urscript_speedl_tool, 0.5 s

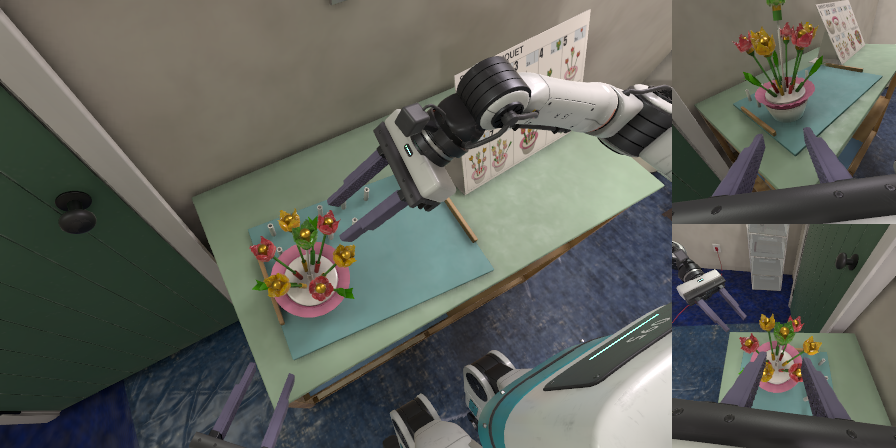R 2 470 264, -65 74 -19, -30 -3 95, 54. L -129 656 50, 23 44 87, 97 0 -26, 60. Camera 765, -2 88 47, 100 2 0

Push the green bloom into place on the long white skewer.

speedl(in_tool([0.064, -0.007, 0.033, 0.02, -0.02, 0.07]), a=5) # right
rq_move(148) # right
speedl(in_tool([0.000, 0.000, 0.000, 0.00, 0.00, 0.00]), a=5) # left
rq_move(135) # left
